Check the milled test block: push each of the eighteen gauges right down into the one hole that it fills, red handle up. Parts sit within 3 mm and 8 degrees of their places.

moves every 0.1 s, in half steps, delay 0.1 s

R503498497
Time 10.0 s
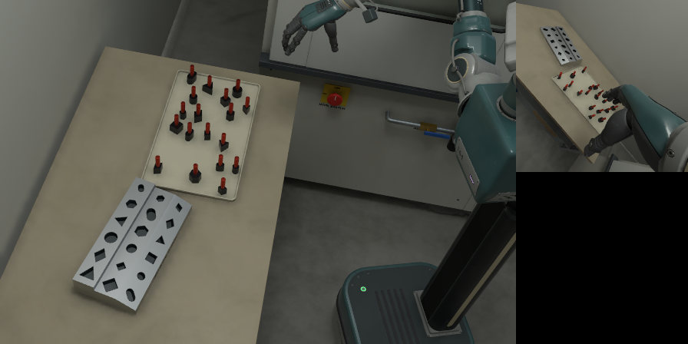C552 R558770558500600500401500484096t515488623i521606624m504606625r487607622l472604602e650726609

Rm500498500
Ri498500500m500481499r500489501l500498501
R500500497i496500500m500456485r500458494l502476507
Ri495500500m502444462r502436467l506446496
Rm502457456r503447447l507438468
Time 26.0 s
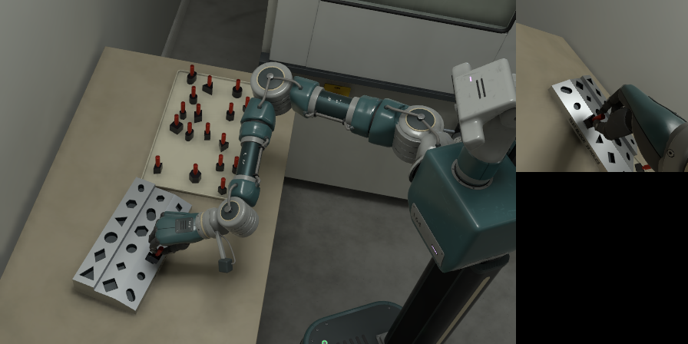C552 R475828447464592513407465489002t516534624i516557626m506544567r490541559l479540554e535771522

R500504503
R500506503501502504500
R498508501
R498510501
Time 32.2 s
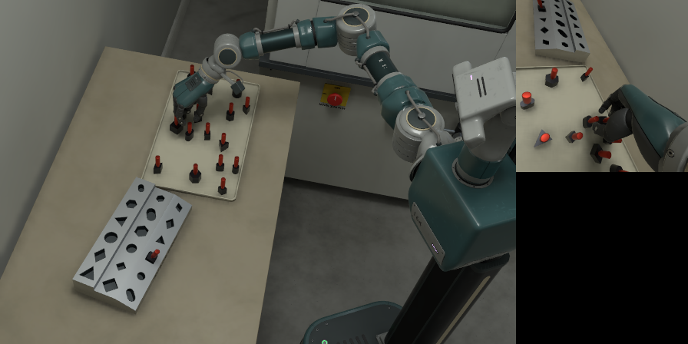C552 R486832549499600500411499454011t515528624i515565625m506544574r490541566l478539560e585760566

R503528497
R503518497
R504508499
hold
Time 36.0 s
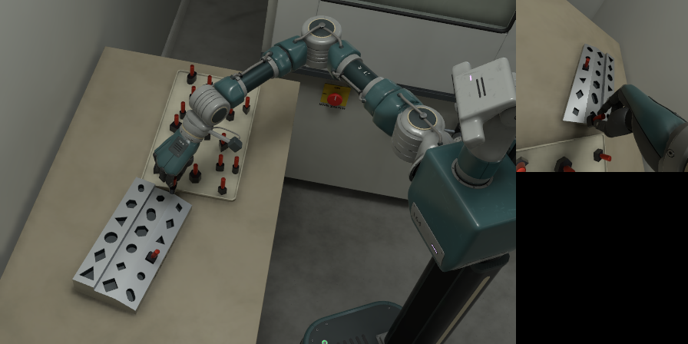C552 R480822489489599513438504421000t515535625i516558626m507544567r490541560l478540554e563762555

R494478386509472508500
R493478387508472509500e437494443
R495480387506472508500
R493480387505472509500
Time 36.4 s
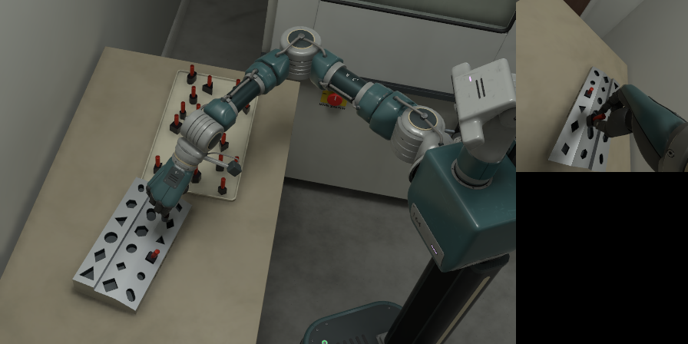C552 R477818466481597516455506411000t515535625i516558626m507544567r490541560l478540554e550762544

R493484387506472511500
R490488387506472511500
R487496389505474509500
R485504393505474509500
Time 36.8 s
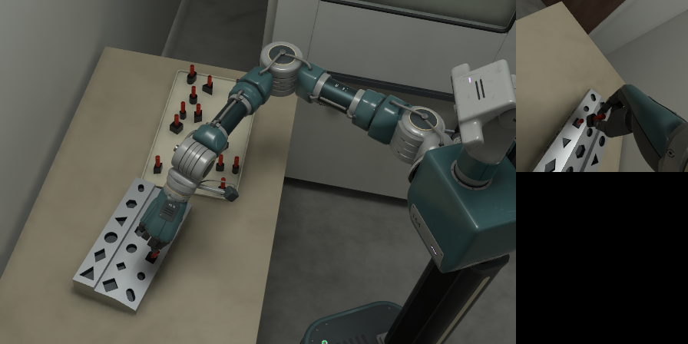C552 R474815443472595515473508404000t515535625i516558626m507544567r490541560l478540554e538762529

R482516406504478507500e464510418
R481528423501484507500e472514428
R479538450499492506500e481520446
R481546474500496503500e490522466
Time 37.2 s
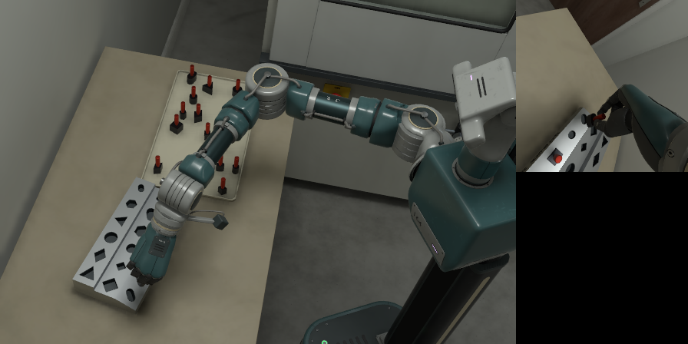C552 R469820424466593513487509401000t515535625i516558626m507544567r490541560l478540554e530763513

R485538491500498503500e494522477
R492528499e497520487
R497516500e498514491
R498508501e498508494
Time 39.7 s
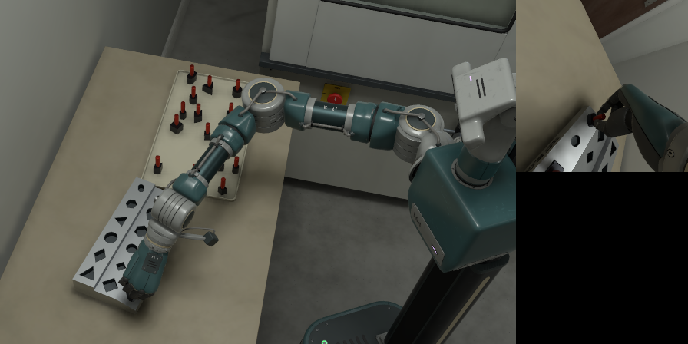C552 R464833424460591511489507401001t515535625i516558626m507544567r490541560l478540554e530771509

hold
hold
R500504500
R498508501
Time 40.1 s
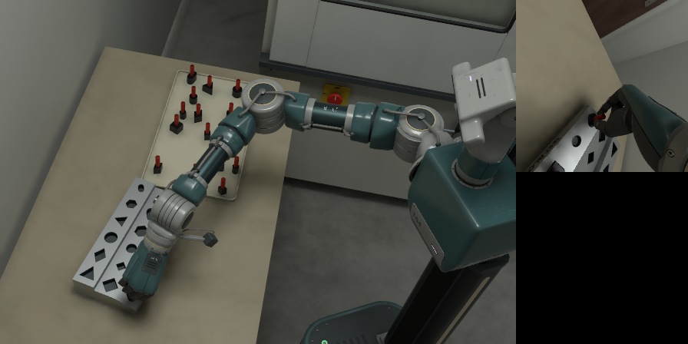C552 R464833424460591511489507401001t515535625i516558626m507544567r490541560l478540554e530771509

R500510500
R500506500
hold
hold
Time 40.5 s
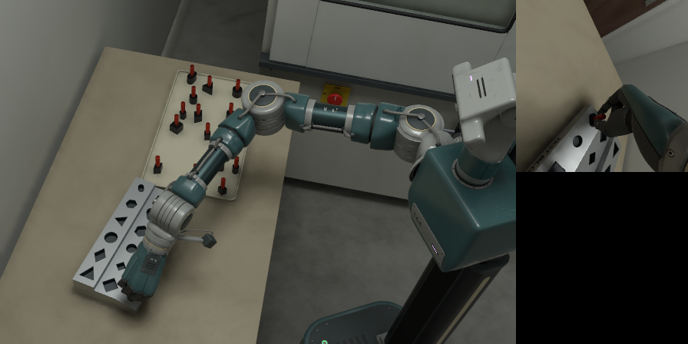C552 R464835424460591511489507401000t515535625i516558626m507544567r490541560l478540554e530772508

R503502500t501506498i501494498r500500499
Rt500502499i500498499
R503500500t500499500i500501500r500500501
Rt500499500i500501500r500500501
Rt500498500i500502500
R504496499t500498500i499502500
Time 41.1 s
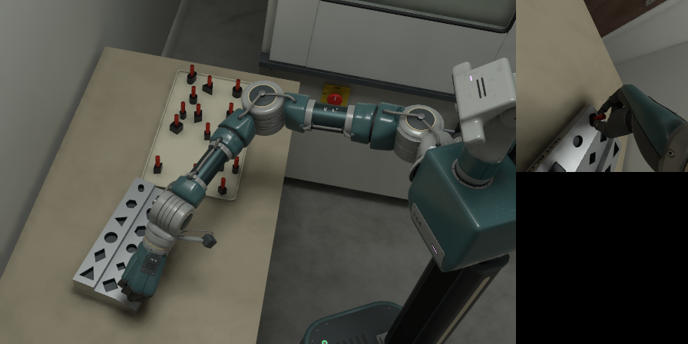C552 R463835424460591511489507401003t515534625i516559626m507544567r490541560l478540554e530772508

R506490498t500495500i499506500m500500501l500500501
R510480497t500494500i499507500m500499503r500500502l500499502
R519464495t501496499i500505499m500500505r500500503l500499504
R526448494i500502499m500500505r500501503l501499504
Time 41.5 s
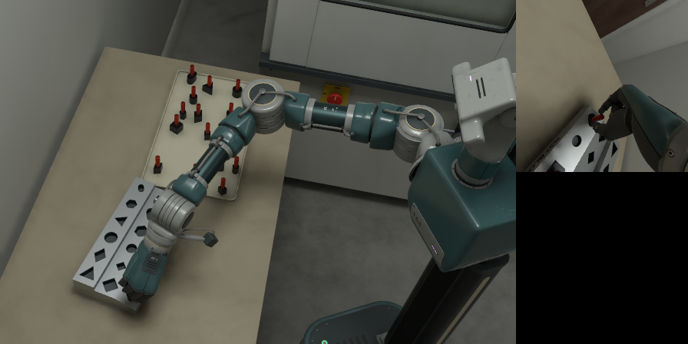C552 R465833424460591511489507401010t515529625i515565626m507543569r490541561l478540555e530771509

R534434503500504500500m500499503r500500502e503466523
R541428518499510498500m500500502r500500502e508462535
R549432540499518496500m500500502l500500501e518464553
R551444562498526494500e527472568
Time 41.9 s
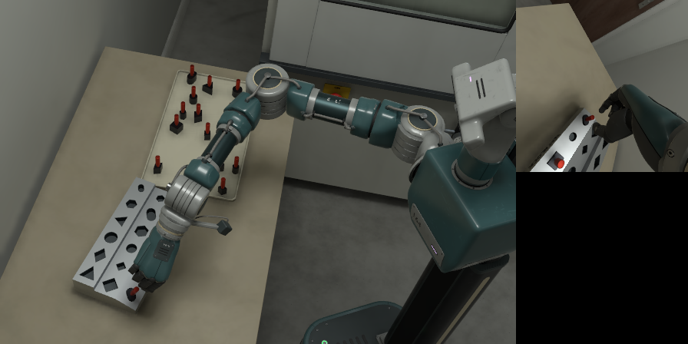C552 R472819426461591512484507401011t515528624i515566625m507543573r490541564l479539559e531765514

R550460580496534493500i500499500r500499501
R547472591496538493500
R540484596496538493500r500499501
R539492598495538491500
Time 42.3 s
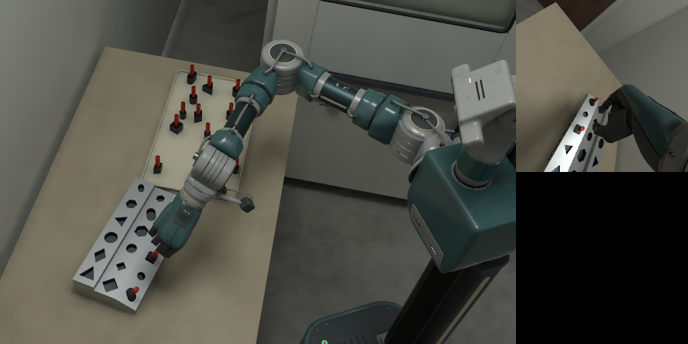C552 R482812444469593518462505408011t515528624i515565625m507543574r490540566l478539559e538761530

R536500600495540491500
R535504603496540493500e563496570
R535506603495538494500
R534506601495538494500
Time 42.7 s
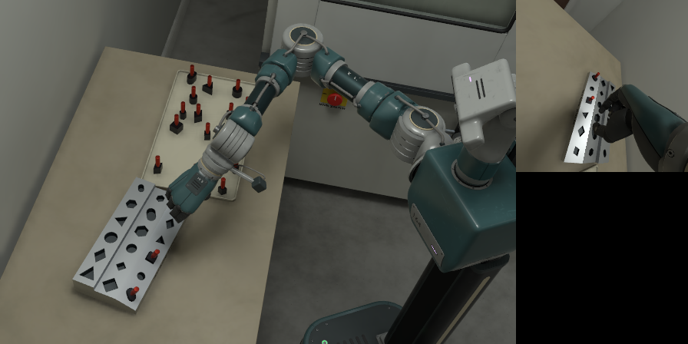C552 R489812465480596521438504422011t515528624i515565625m507543574r490540566l478539559e550761545

R533510603493540495500
R533508603493540495500
R533506603493538495500
R533506603493538495500
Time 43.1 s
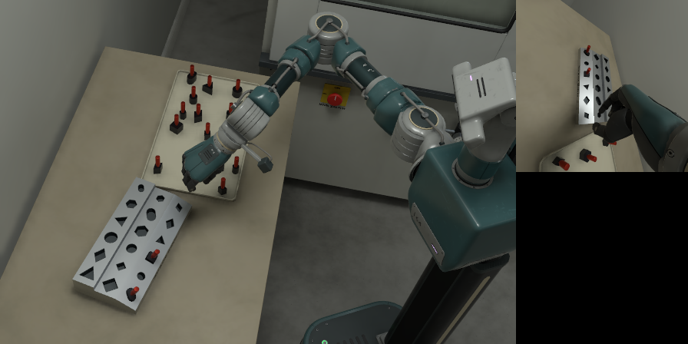C552 R496814487489597520419503442011t515528624i515565625m507543574r490540566l478539559e566761557

R533508603493538498500
R534508604493538498500
R535508603492538499500
R534506604492540499500e590500524
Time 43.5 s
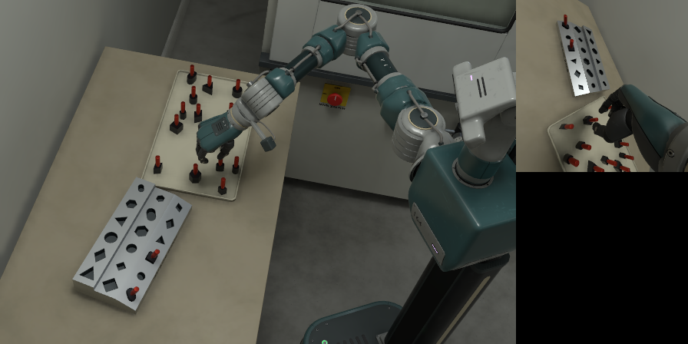C552 R503816508496599517406502466011t515528624i515565625m507543574r490540566l478539559e584760565

R534508604492540499500e585502518
R533508603492538499500e583502512
R535508603493538501500e582496508
R535508603493538501500e576500505
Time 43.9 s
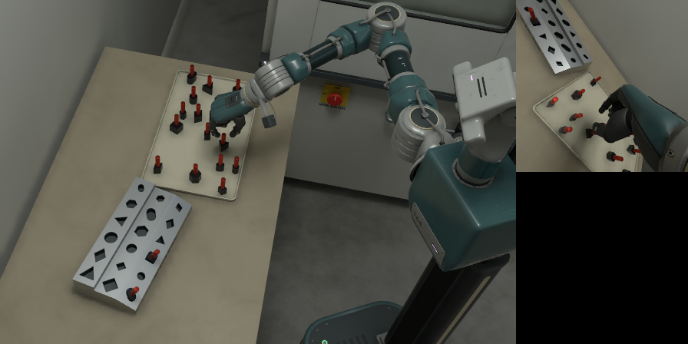C552 R510818529500599510400501493011t515528624i515565625m507543574r490540566l478539559e603760569

R535508603494538502500e570500500
R534510604493538504500e563504498
R535512606493540504500
R534512601493538504500
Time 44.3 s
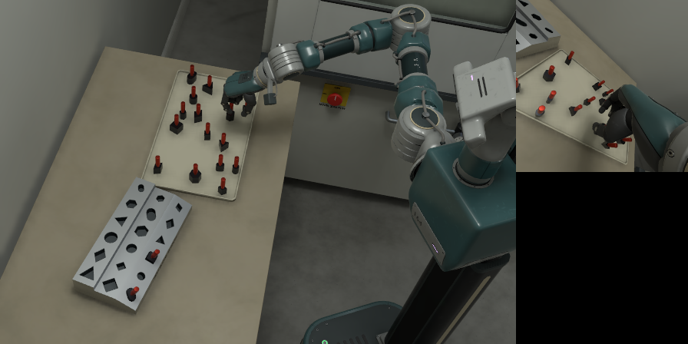C552 R517820551501600504402500521011t515528624i515565625m507543574r490540566l478539559e618760569

R532516595494530502500
R528518588497522503500
R523520569498514501500e522504498
R518522550500508500500e512506498
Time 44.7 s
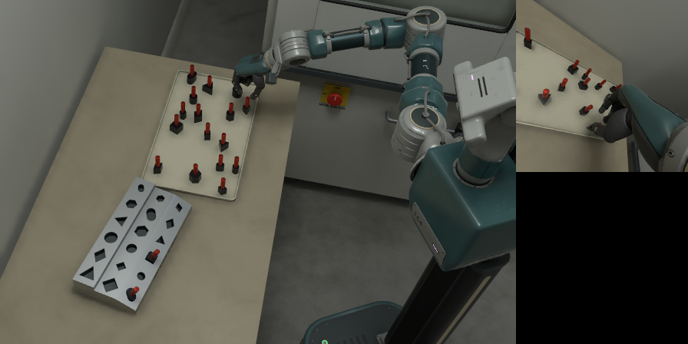C552 R523823571499600500408499540011t515528624i515565625m507543574r490540566l478539559e627759568

R510520528e503506500
R505520512e497504503
R500514500
R499508498
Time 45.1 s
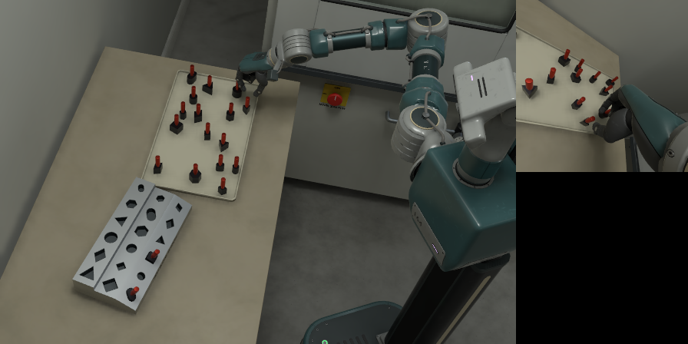C552 R525828576499600500409499542011t515528624i515565625m507543574r490540566l478539559e629760568

hold
R500500497
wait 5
R497500497
hold
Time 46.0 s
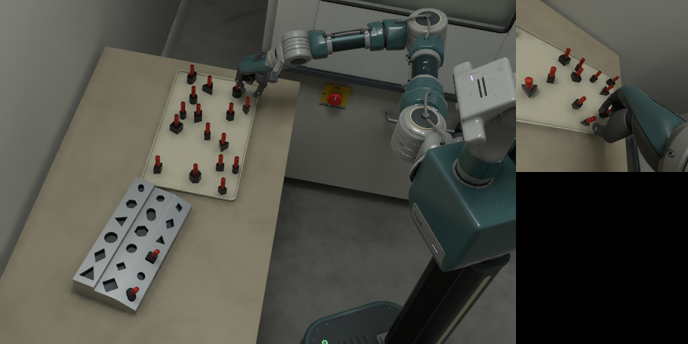C552 R525828576499600500409499542011t515528624i515565625m507543574r490540566l478539559e629761568

hold
hold
R499510496
R496522495
R496534495501500502500
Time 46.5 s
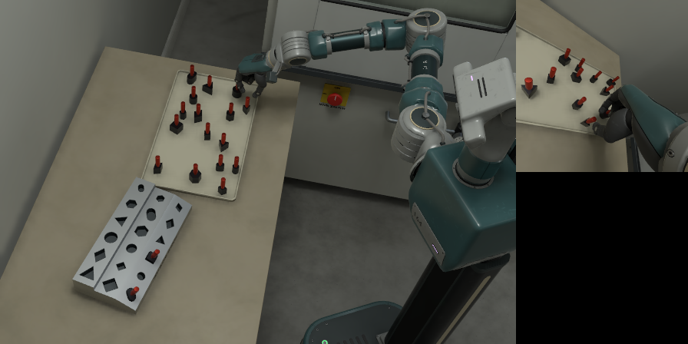C552 R525829576499600500409499542011t515528624i515565625m507543574r490540566l478539559e628761568

R497538497
R499532498
R499520498
R502510499
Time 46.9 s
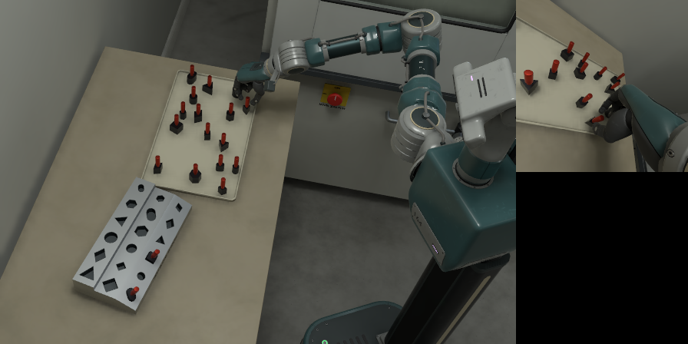C552 R524836576499600500409499542011t515528624i515565625m507543574r490540566l478539559e626762568

hold
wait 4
R502498499
hold
hold
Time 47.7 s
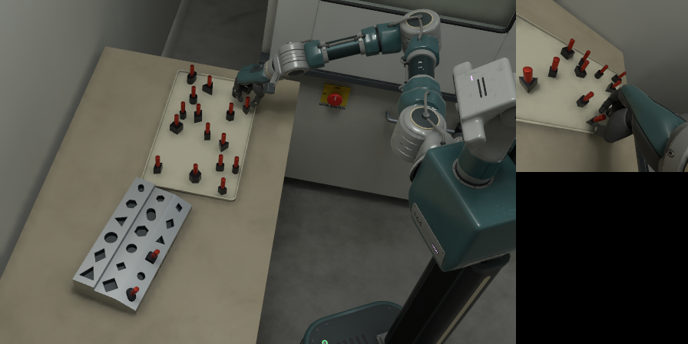C552 R524838576499600500409498542011t515528624i515565625m507543574r490540566l478539559e626762568

hold
Rt499503500i500496500
hold
Ri500496500
Rt500503500i500496500
Ri500496500
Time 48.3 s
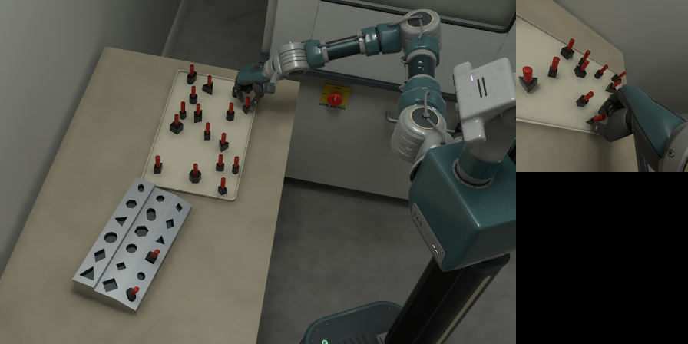C552 R524838576499600500409499542007t515531624i515562625m507543574r490540566l478539559e626762568

Rt500503500i500496500
Rt500503500i500495500
Rt500503500
Rt501502500i501497499
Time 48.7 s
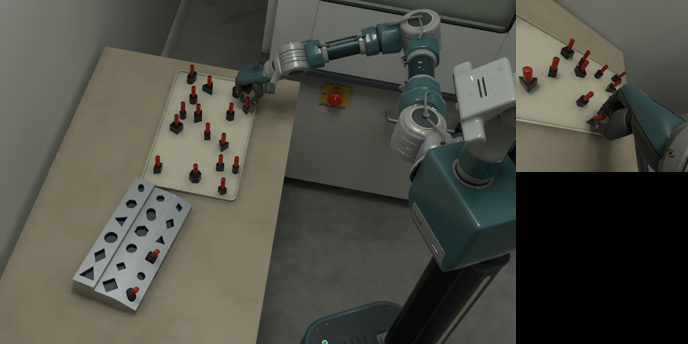C552 R524838576499600500409498542003t515533624i516558626m507543574r490540566l478539559e626762568

Rt501504499i501496498m500500497r500500498l501500498
R500498497r500500497
R500492497t501506498i501494498m500500497l501500497
R500482497t500506499m500500497r500500497e504504499
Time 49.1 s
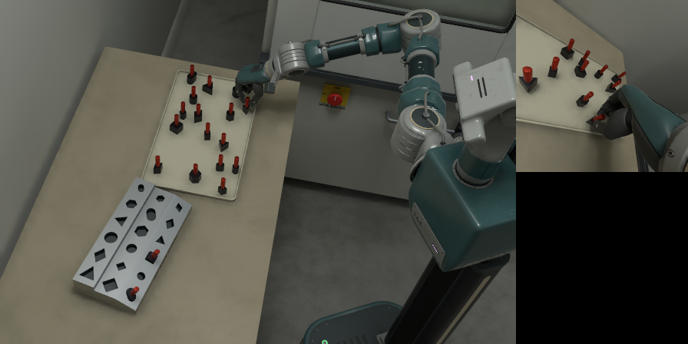C552 R524838576499600500409499542002t515533624i516557625m507544572r490540564l479539558e626762568

R500470497m500500497l500500498
R498458491
R495448481502498499500m500500498r500501498l500501498
R487442459503492500500
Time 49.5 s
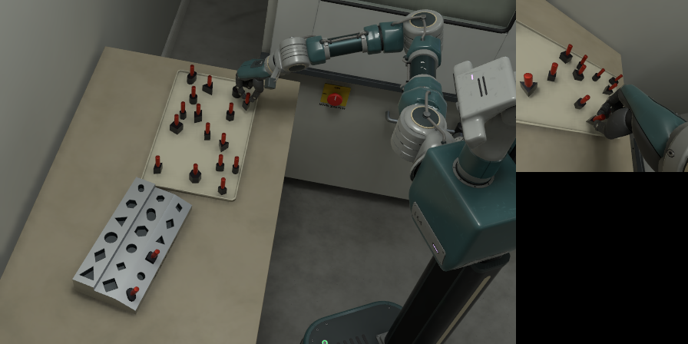C552 R524832576498600500409498542001t515534625i516557625m507544569r490540562l479539556e627762568

R478444435504488502500
R469454412507482502500e474502503
R465466397508478504500e461506506
R463478388509474505500e451504504
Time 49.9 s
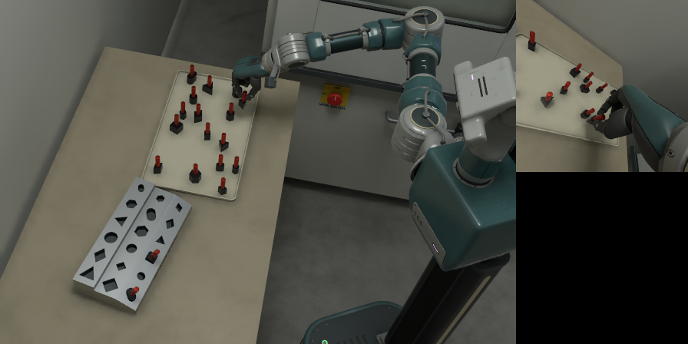C552 R520821564497600504406496535001t515534625i516557625m507544568r490541560l479540554e625760568

R463488386509474505500e443500506
R461494387509474505500e432502502
R461500387509474505500e426504501
R461502387509472508500e418504495
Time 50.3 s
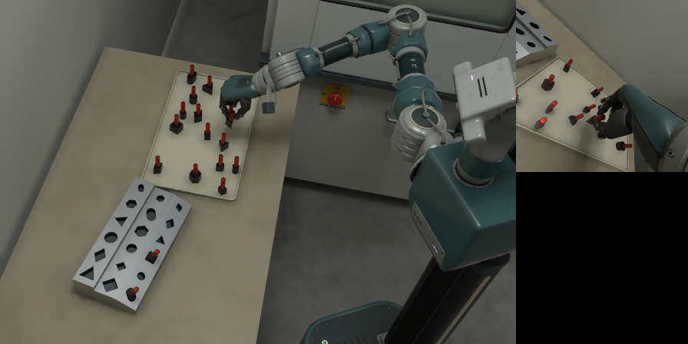C552 R512818541493599510402491517001t515534625i516557625m507544568r490541560l479540554e614761570

R463506386509472508500
R464504387508474509500
R464506387506474508500t502506498m500500499
R464504387506474508500
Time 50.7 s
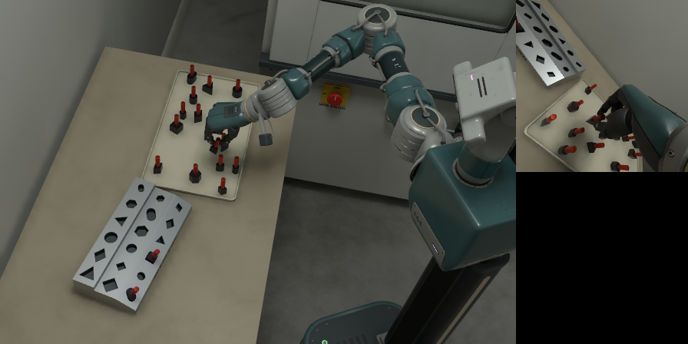C552 R503819519485598514401485497001t515534625i516557625m507544568r490541560l479540554e595761568

R464504387508474509500
R465504389506474511500
R465504389506472511500
R464504390506472511500
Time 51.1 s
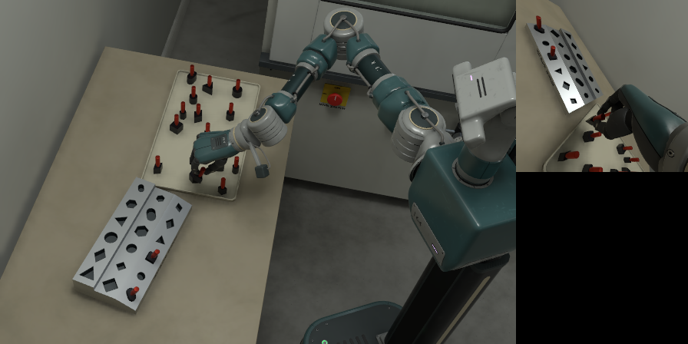C552 R495820496477596515405480477001t516534624i516557625m507544567r490541560l479540554e575761562

R464508390505474509500e414502446
R465510394503478510500
R467510403502482509500
R472516419501488504500
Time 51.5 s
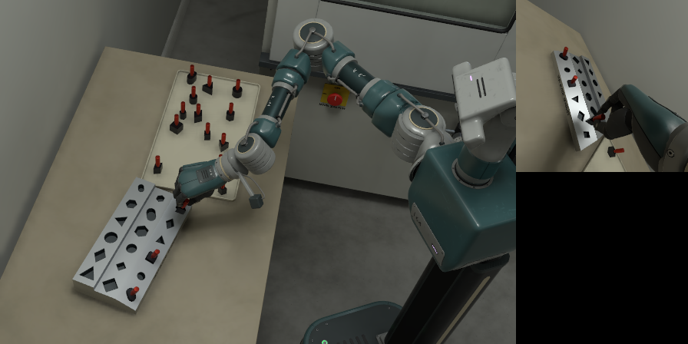C552 R486822473467594514412475460001t516534624i516557625m507544567r490541560l479540554e557762550

R476516439500494503500
R482518463
R489518483
R495516497
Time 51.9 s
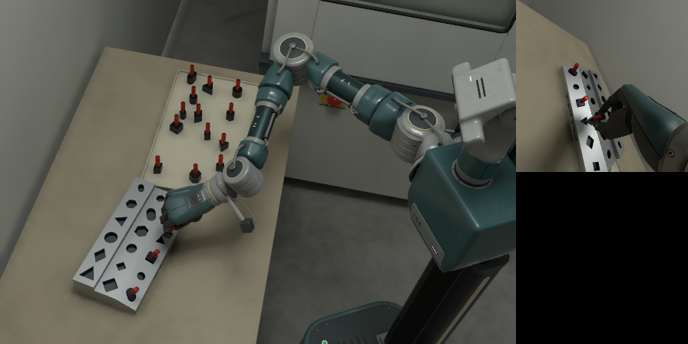C552 R481826460465593513415474455001t516534624i516557625m507544567r490541560l479540554e547765541

R498510501
R500504500
hold
R502498499
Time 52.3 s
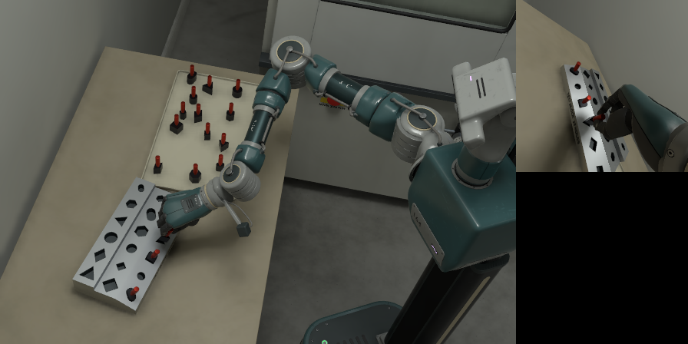C552 R479828460465593512415474455001t516534624i516557625m507544567r490541560l479540554e546766540

hold
R502498499501500502500
hold
hold
hold
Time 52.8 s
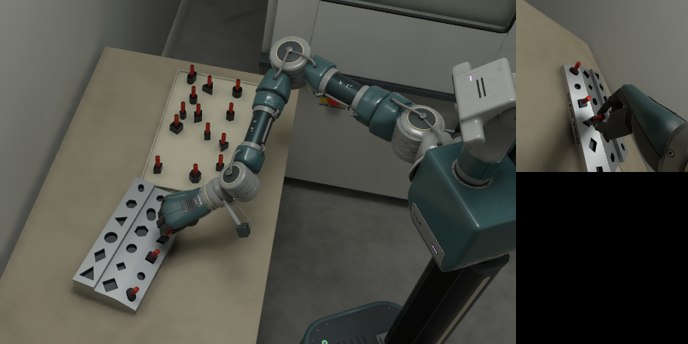C552 R479828460464593513415473455001t516534624i516557625m507544567r490541560l479540554e546766539

hold
R504498499
R506498501t499506499i500495499
hold
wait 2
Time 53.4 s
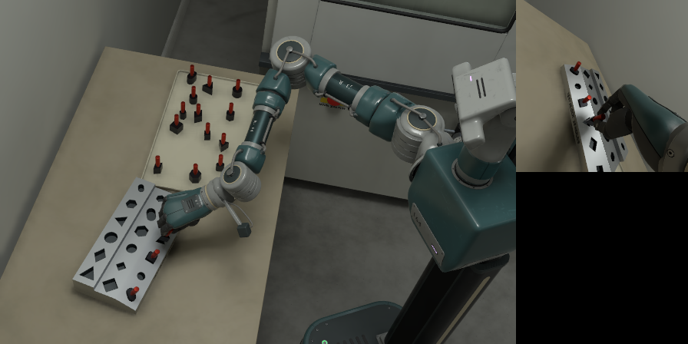C552 R479828460464593513415473455001t515534624i516557626m507544567r490541560l479540554e546766540

hold
R502502499503498500500
R499508498504498502500
R497510500504498502500
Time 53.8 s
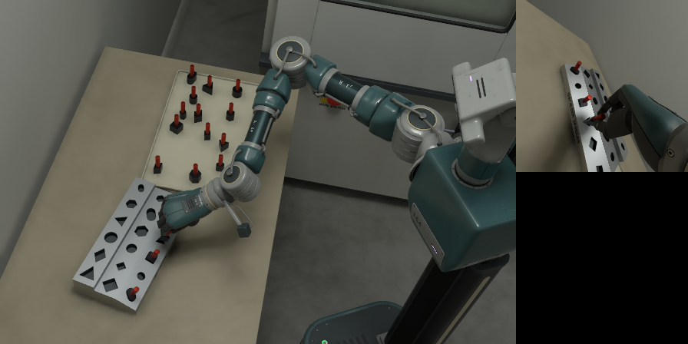C552 R479829460464592514415474454001t515534625i516557626m507544567r490541560l479540554e546766540

R497510500
R498510501
R498512501e496496495
R498512501e497498497
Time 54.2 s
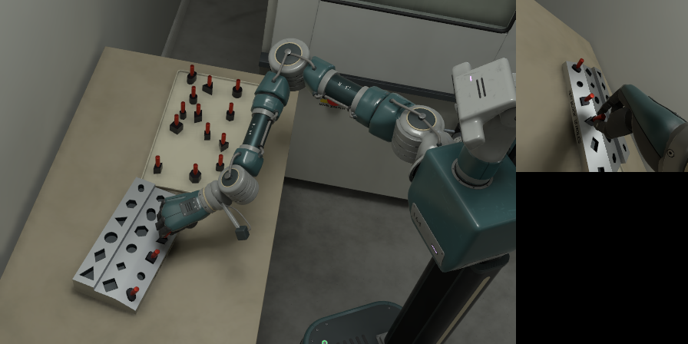C552 R478831460464592515416474453001t515534625i516557626m507544567r490541560l479540554e545767539

R497508500
R500506500
hold
hold
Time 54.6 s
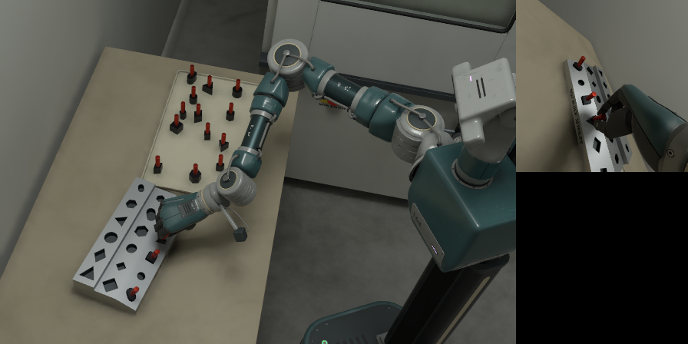C552 R477833460464592514416474453001t515534625i516557626m507544567r490541560l479540554e545767538

hold
R500504500
R498508501
R498508501
R500506500
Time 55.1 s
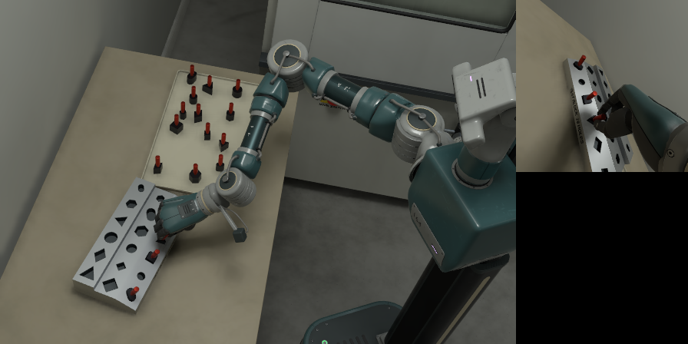C552 R477834461464592514416474453001t515534625i516557626m507544567r490541560l479540554e545767538

hold
R502502499
Rt501505498
hold
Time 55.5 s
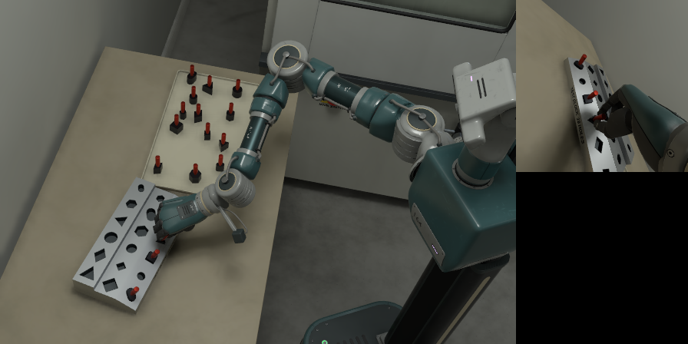C552 R477835461463592514416474453001t515534625i516557626m507544567r490541560l479540554e545768538

Rt501504499i501496499
Rt500501500i500499500
R502498499t500500501i500501500
Rt500499500i500501500
R503496497t500498500i500502500
Rt500497500i500503500
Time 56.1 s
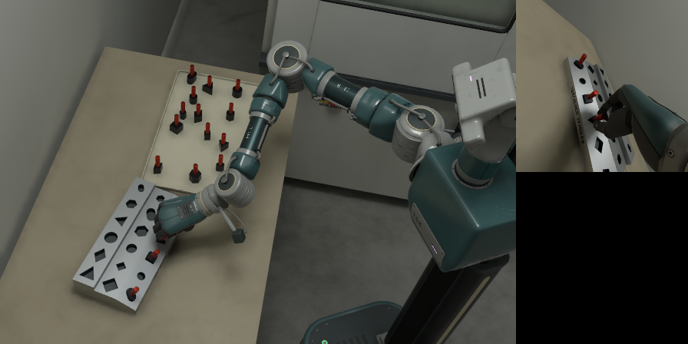C552 R477835461464592515416474453003t515533625i516558626m507544567r490541560l479540554e545768538

R504494499t500495500i499507500m500500501r500500501l500500501
R506490498m500500502r500500502l500499502
R510482497i499504499r500499504l500499504
R515468493m500500502r500500504l500499504
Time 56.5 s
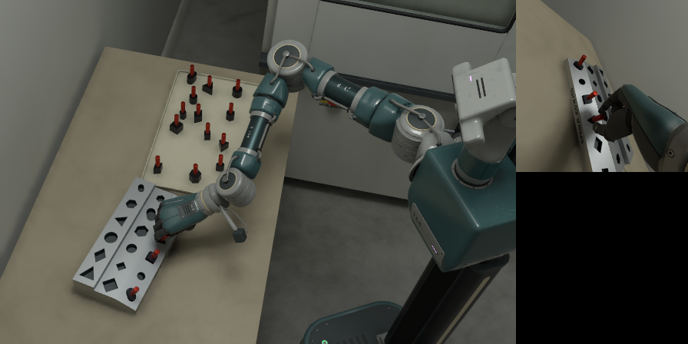C552 R477834460463592514416474453011t515528625i515565626m507544568r491541561l479540556e545767538

R520456496m499500502r500500502
R526456507m499500502r500500502
R533464525500500497500m500500502
R542472545498496494500m500500502
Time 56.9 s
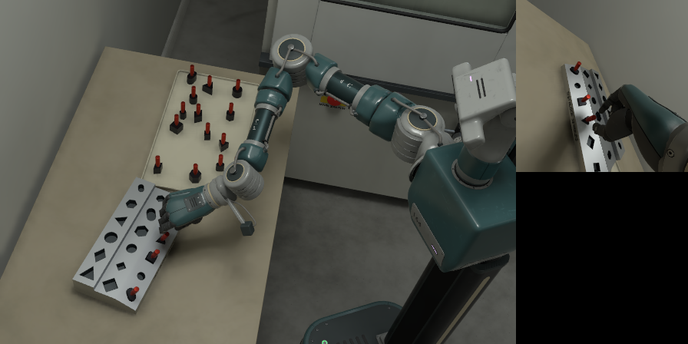C552 R481826461463592514416474453012t515528625i515565625m506544571r491540565l478539559e547765541

R548480564498494491500m500500502
R553488580496490485500m500500502
R555494589495486481500m500500502
R555498595492484478500
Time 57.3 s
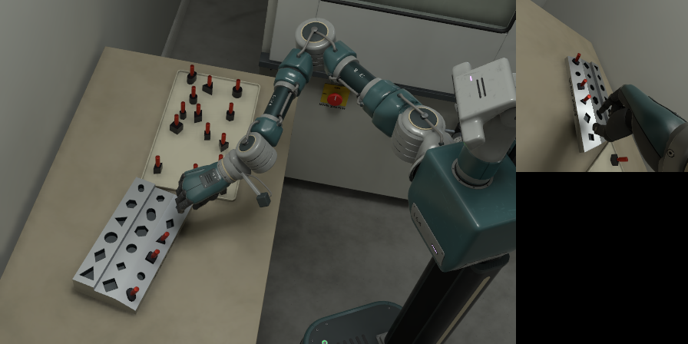C552 R492823475470595511417480449012t515528625i515565625m506543573r491540566l478539559e560762553

R553502596492484478500
R552504595494484477500
R552504595495484478500
R552506595495484478500e592502523
